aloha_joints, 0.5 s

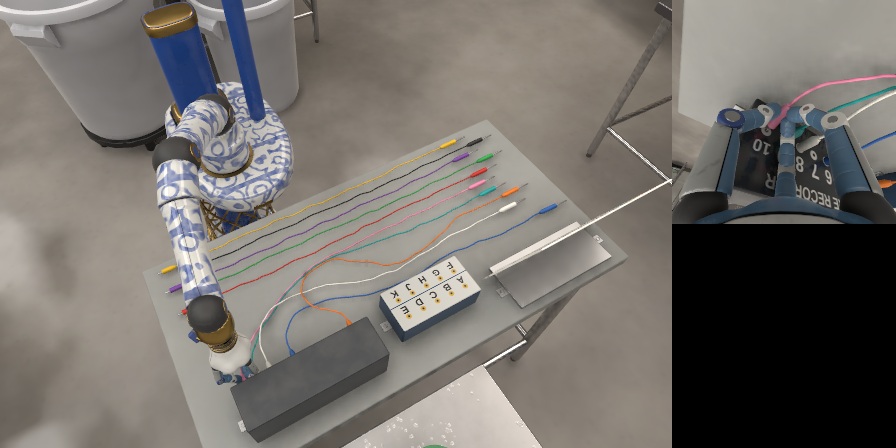R joints 29 57 20 59 -16 56 -109, 681 -197 930, 19 0 -98, -13 99 -2, 6, tips 0 -12 145, 6 8 144, -5 8 143. Torso joints 554. Base. Camera 1085 -131 2007, -51 24 -83, 47 88 -4
[0.500, 0.990, 0.352, 1.030, -0.273, 0.985, -1.901, 0.04, 0.000, -0.012, 0.145, 0.006, 0.008, 0.144, -0.005, 0.008, 0.143, 0.554, 0.000, 0.000, 0.000]

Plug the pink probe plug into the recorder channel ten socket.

[0.506, 0.974, 0.356, 1.050, -0.272, 0.959, -1.900, 0.13, 0.000, 0.013, 0.129, -0.019, -0.011, 0.120, 0.018, -0.010, 0.122, 0.554, 0.000, 0.000, 0.000]
